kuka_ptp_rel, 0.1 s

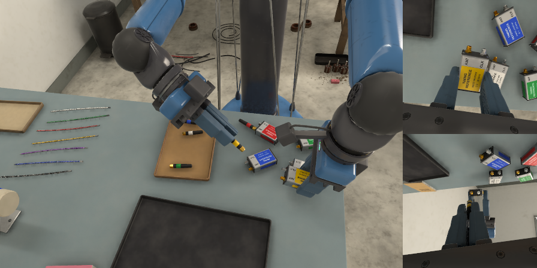R joints 0 5 92 49 -75 -80, 547 -56 129, 35 73 -59, -94 32 -15, 7. L joints -8 30 59 14 -91 89, 589 93 58, -7 -24 -97, -99 16 3, 34. Torso joints 751. Camera 875 -1 542, -61 -19 -77, -15 98 -12

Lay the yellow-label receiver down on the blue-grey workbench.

R: PTP_REL {A1 0.29, A2 -0.95, A3 0.36, A4 -0.28, A5 1.39, A6 10.52}
R: GRIP(0.3)
L: PTP_REL {A1 -0.85, A2 0.66, A3 -1.20, A4 -2.86, A5 0.83, A6 0.58}
L: GRIP(0.0)
